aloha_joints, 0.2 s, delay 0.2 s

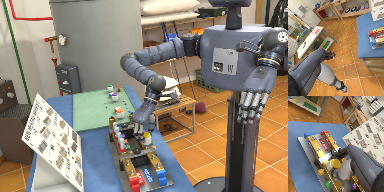R joints 79 36 -90 109 43 -76 77, 561 -97 109, 1 1 -100, 100 2 1, 32, tips 14 23 124, 24 70 125, 6 70 125, -10 43 56, -22 42 51. L joints 81 68 -55 119 72 -91 46, 500 300 307, 0 0 -100, -100 0 0, 96, tips 15 12 123, 21 -106 124, 4 -106 125, -13 -107 122, -28 -104 102. Torso joints 735. Base. Camera 1231 609 682, -64 -67 -38, -70 71 -8
[1.420, 1.180, -0.953, 2.073, 1.262, -1.585, 0.800, 1.00, 0.015, 0.012, 0.123, 0.021, -0.106, 0.124, 0.004, -0.106, 0.125, -0.013, -0.107, 0.122, -0.028, -0.104, 0.102, 1.383, 0.636, -1.569, 1.895, 0.756, -1.323, 1.351, 0.33, 0.014, 0.023, 0.124, 0.024, 0.070, 0.125, 0.006, 0.070, 0.125, -0.010, 0.043, 0.056, -0.022, 0.042, 0.051, 0.735, 0.000, 0.000, 0.000]

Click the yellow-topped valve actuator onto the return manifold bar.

[1.419, 1.173, -0.957, 2.062, 1.258, -1.583, 0.796, 1.00, 0.015, 0.012, 0.123, 0.021, -0.106, 0.124, 0.004, -0.106, 0.125, -0.013, -0.107, 0.122, -0.028, -0.104, 0.102, 1.351, 0.627, -1.581, 1.867, 0.725, -1.296, 1.353, 0.15, 0.019, 0.063, 0.108, 0.021, 0.049, 0.119, 0.005, 0.051, 0.117, -0.010, 0.043, 0.056, -0.022, 0.042, 0.051, 0.734, 0.000, 0.000, 0.000]
